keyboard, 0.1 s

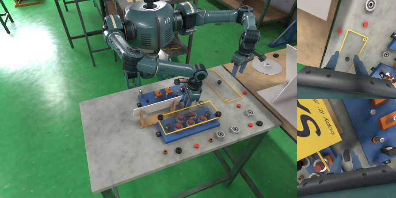R 174 755 686, -17 99 -2, -12 0 99, 28. L 453 664 821, 0 100 0, -87 0 -50, 45. Base. Camera 1656, -2 72 69, 100 3 0

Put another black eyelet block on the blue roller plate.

R> f1 x18
